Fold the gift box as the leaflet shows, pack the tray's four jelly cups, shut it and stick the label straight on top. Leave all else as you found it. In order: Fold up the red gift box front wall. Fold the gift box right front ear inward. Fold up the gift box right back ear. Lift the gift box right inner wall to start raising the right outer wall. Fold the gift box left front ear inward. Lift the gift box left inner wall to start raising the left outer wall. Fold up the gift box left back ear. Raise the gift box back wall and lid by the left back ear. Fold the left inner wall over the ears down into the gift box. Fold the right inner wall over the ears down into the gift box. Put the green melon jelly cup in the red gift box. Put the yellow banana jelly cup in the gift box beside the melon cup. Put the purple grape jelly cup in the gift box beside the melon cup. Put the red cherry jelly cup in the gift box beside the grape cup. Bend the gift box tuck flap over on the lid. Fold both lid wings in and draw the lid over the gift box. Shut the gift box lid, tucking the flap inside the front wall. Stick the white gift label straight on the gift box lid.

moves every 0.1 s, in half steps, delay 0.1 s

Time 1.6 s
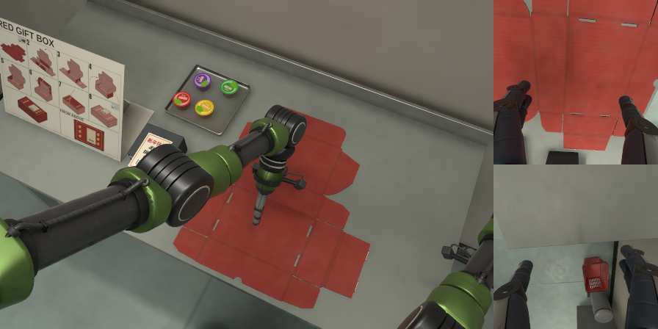C564 R619758304500600500540500592126t500425646i512574647m488574647e569674261 L512764358500600500460500409126t500575645i512426647m488426647e472662318

hold
hold
hold
hold
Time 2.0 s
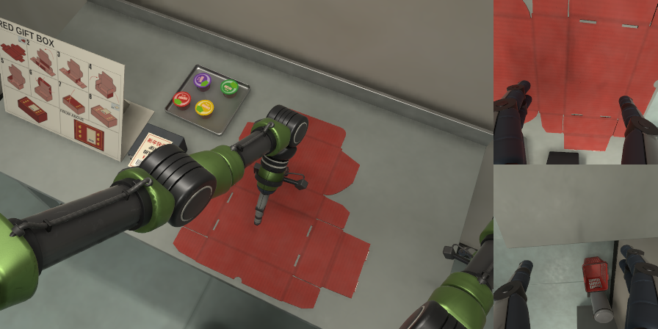C564 R619758303500600500540500591126t500425646i512574647m488574647e569674261 L513764358500600500460500409126t500575645i512426647m488426647e472663318

hold
R498500498 L496498498
R498508498e504506504 L496508496e504506504
R496524498e504524504 L496524496e502524502
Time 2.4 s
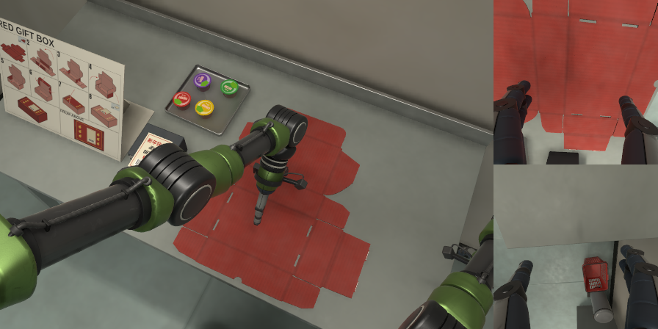C564 R619758304500600500540500592126t500425646i512574647m488574647e569674261 L513764358500600500460500409126t500575645i512426647m488426647e472662318

R496542498e505536507 L494544495e509526511
R496556500e507540509 L496554498e520510526
R498558500e507542509 L496556498e518516524
R498556500e505546507 L496554498e509534513
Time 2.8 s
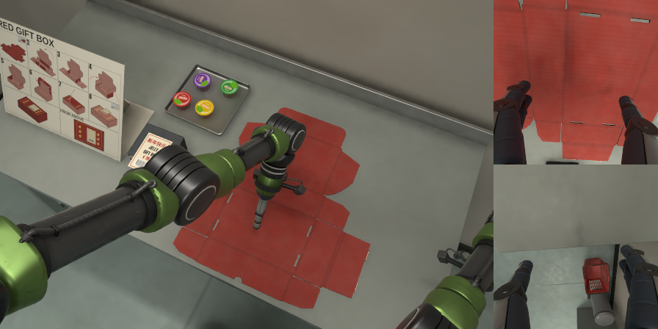C564 R619767303500600500540500591126t500425646i512574647m488574647e569680261 L513773358500600500460500409126t500575645i512426647m488426647e474666320

R498546500e502550502 L496546498e496558498
R496532498e498548500 L494532495e480584478
Le482562480
hold
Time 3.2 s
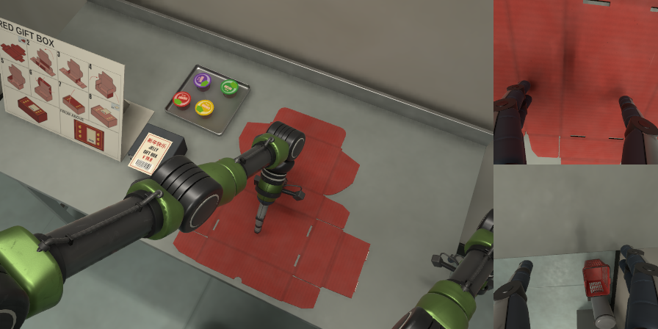C564 R619775304500600500540500591126t500425646i512574647m488574647e569690261 L513781358499600500460500409126t500575645i512426647m488426647e474676320

hold
hold
hold
hold
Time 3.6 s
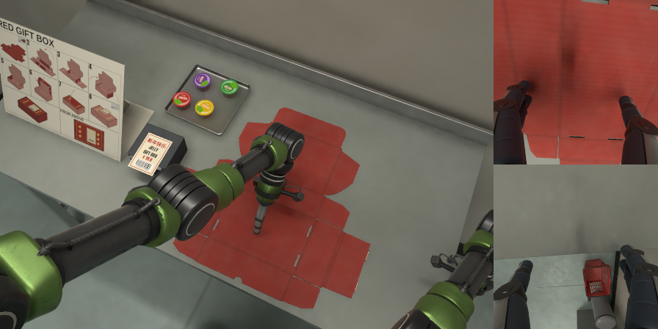C564 R619775303500600500540500591126t500425646i512574647m488574647e569691261 L513781358500600500460500409126t500575645i512426647m488426647e472680318

L496496498
hold
hold
hold
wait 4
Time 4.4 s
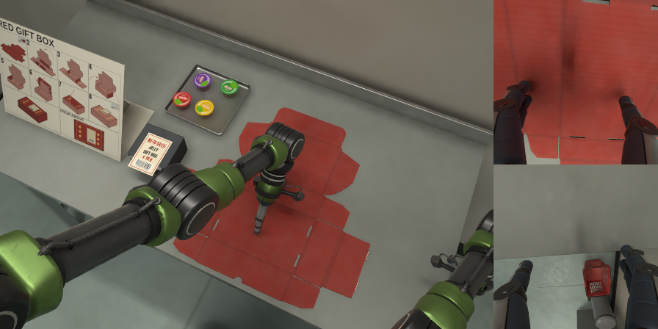C564 R619775303500600500540500591126t500425646i512574647m488574647e569691261 L513781358500600500460500409126t500575645i512426647m488426647e472680318

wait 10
R481498530512514495500t500506500i500494500m500494500 L486486521505498494500
R464500561525526490500t500512500i500488500m500488500 L478476544511498491500
R451496580533536489500t500511500i500489500m500489500 L469468559515496487500
R447492582533542491500t500511499i500490499m500490499 L466464561515496487500
